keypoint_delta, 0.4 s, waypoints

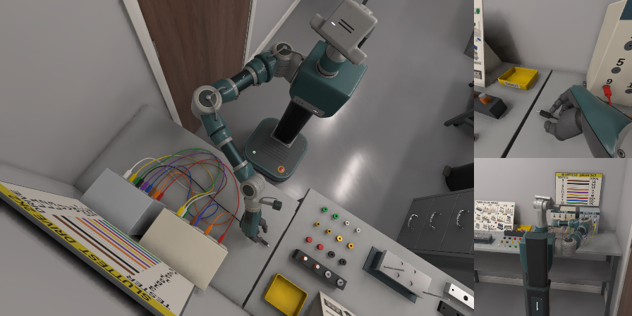R 157 958 -5, 50 80 -33, -55 0 -84, 9, tips 15 30 124, 15 64 125, 7 44 74, -10 40 66, -22 39 60. Base. Camera 1003, 6 95 29, 100 -6 0

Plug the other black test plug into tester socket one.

R511526478492500487495500497t500500500i500499500m500500500r500500500l500500500 B500500500
